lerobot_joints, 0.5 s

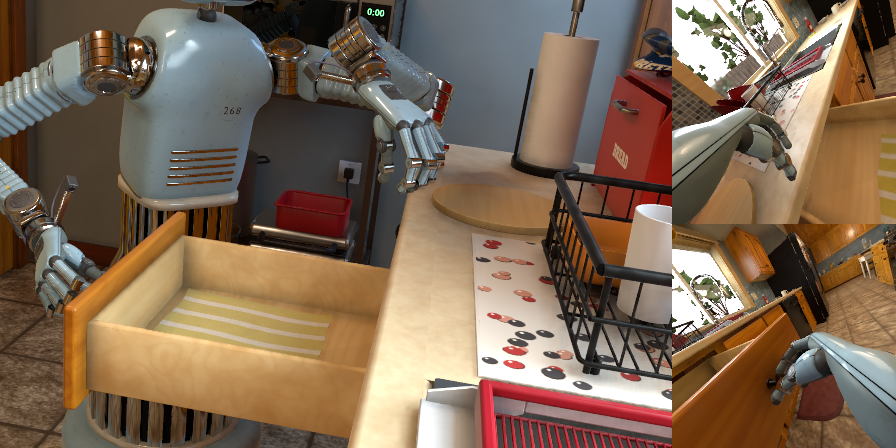R joints -36 41 7 129 -24 -6 137, 398 -306 773, 53 76 -37, 82 -57 0, 34, tips 16 63 127, 25 114 127, 7 115 127, -11 115 122, -27 118 106. L joints 84 51 -43 114 47 -98 66, 614 67 989, 0 0 -100, -100 0 0, 36, tips 16 -64 127, 25 -116 127, 6 -115 127, -11 -117 122, -28 -119 106. Torso joints 266. Camera 1481 -730 1302, -74 59 -32, 59 80 11
{"right_j1.pos": -36.0, "right_j2.pos": 41.5, "right_j3.pos": 7.4, "right_j4.pos": 129.1, "right_j5.pos": -24.1, "right_j6.pos": -5.8, "right_j7.pos": 137.4, "right_grip.pos": 32, "right_thumb_x.pos": 15.9, "right_thumb_y.pos": 63.4, "right_thumb_z.pos": 127.1, "right_index_x.pos": 24.6, "right_index_y.pos": 113.8, "right_index_z.pos": 127.3, "right_middle_x.pos": 6.6, "right_middle_y.pos": 114.5, "right_middle_z.pos": 127.1, "right_ring_x.pos": -11.0, "right_ring_y.pos": 114.6, "right_ring_z.pos": 122.3, "right_little_x.pos": -27.4, "right_little_y.pos": 117.5, "right_little_z.pos": 106.4, "left_j1.pos": 83.6, "left_j2.pos": 50.6, "left_j3.pos": -43.0, "left_j4.pos": 113.6, "left_j5.pos": 46.7, "left_j6.pos": -97.8, "left_j7.pos": 66.1, "left_grip.pos": 33, "left_thumb_x.pos": 16.3, "left_thumb_y.pos": -63.6, "left_thumb_z.pos": 126.8, "left_index_x.pos": 24.8, "left_index_y.pos": -115.8, "left_index_z.pos": 127.1, "left_middle_x.pos": 6.3, "left_middle_y.pos": -115.5, "left_middle_z.pos": 126.9, "left_ring_x.pos": -11.2, "left_ring_y.pos": -116.7, "left_ring_z.pos": 122.3, "left_little_x.pos": -27.6, "left_little_y.pos": -119.1, "left_little_z.pos": 106.1, "t1.pos": 266.0}

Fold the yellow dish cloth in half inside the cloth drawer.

{"right_j1.pos": -35.3, "right_j2.pos": 39.4, "right_j3.pos": 7.9, "right_j4.pos": 128.2, "right_j5.pos": 4.3, "right_j6.pos": -6.2, "right_j7.pos": 107.9, "right_grip.pos": 32, "right_thumb_x.pos": 15.8, "right_thumb_y.pos": 63.5, "right_thumb_z.pos": 127.1, "right_index_x.pos": 24.5, "right_index_y.pos": 113.7, "right_index_z.pos": 127.3, "right_middle_x.pos": 6.6, "right_middle_y.pos": 114.3, "right_middle_z.pos": 127.0, "right_ring_x.pos": -11.0, "right_ring_y.pos": 114.8, "right_ring_z.pos": 122.3, "right_little_x.pos": -27.6, "right_little_y.pos": 117.0, "right_little_z.pos": 106.2, "left_j1.pos": 77.4, "left_j2.pos": 44.2, "left_j3.pos": -35.5, "left_j4.pos": 111.3, "left_j5.pos": 41.0, "left_j6.pos": -102.0, "left_j7.pos": 59.4, "left_grip.pos": 33, "left_thumb_x.pos": 16.3, "left_thumb_y.pos": -62.5, "left_thumb_z.pos": 126.6, "left_index_x.pos": 24.7, "left_index_y.pos": -116.1, "left_index_z.pos": 126.8, "left_middle_x.pos": 6.3, "left_middle_y.pos": -115.8, "left_middle_z.pos": 126.8, "left_ring_x.pos": -11.2, "left_ring_y.pos": -116.5, "left_ring_z.pos": 122.3, "left_little_x.pos": -27.6, "left_little_y.pos": -119.0, "left_little_z.pos": 106.1, "t1.pos": 293.2}
